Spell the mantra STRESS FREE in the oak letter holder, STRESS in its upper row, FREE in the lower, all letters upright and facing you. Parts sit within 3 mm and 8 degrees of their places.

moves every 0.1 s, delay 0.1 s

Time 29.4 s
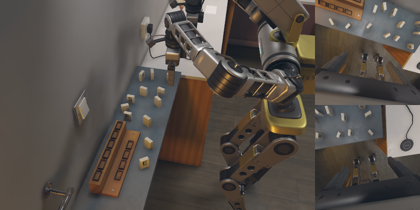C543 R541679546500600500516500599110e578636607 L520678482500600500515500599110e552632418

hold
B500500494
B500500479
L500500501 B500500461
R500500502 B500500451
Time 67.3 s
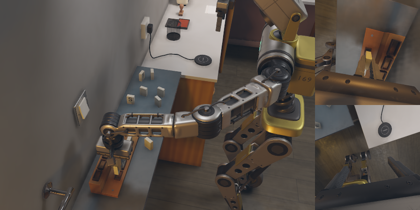C543 R578679579500600500531500595110e624643630 L470732415500600500402500521013e542668412

hold
L500499501
hold
L500500500
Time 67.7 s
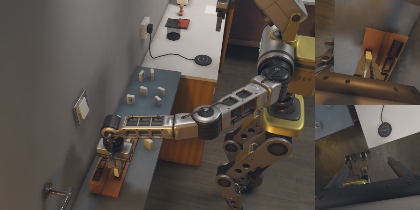C543 R578679579500600500531500595110e624643630 L470732415500600500402500521013e542669412

L500503499
L500506499
L500505500
L500503500
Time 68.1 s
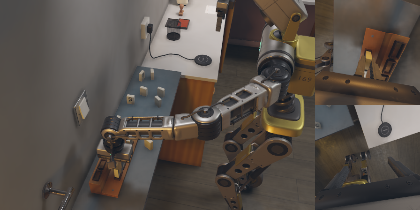C543 R578679579500600500531500595110e624643630 L470734414500600500402500521013e542669412

L500502500
L500503500
L500503500
L500504500
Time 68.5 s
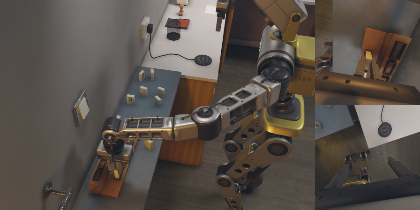C543 R578679579500600500531500595110e624643630 L470735414500600500402500521013e542670412

L499504500
L499504500
hold
hold
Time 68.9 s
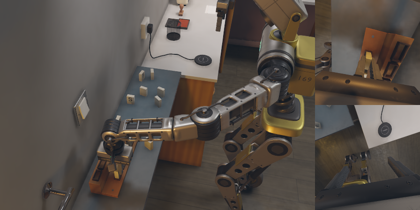C543 R578679579500600500531500595110e624643630 L470737414500600500402500521013e541671413

hold
L500500500500500500510
hold
hold
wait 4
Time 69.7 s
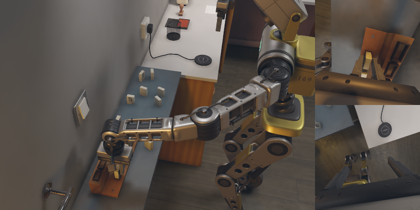C543 R578679579500600500531500595110e624643630 L470737414500600500402500521023e541671413

hold
L500496500
L500489500
L501476504e501487496
L504463511e504482492
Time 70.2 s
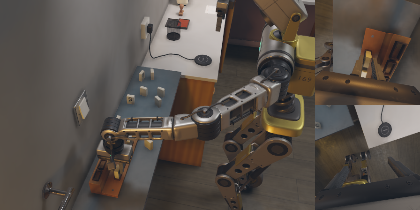C543 R578679579500600500531500595110e624643630 L470733414500600500402500521023e541670412

L508462524500501500524e506481492
L513472538499502500500e507486492
L517485549498503500500
L519497554497504500500
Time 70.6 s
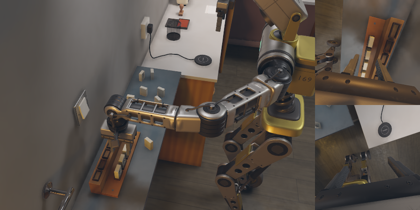C543 R578679579500600500531500595110e624643630 L475719430499600498403500524047e544662408

L519504557497505501500
L519507558497506501500
L519507557497506501500
L519507557497506500500e486497522
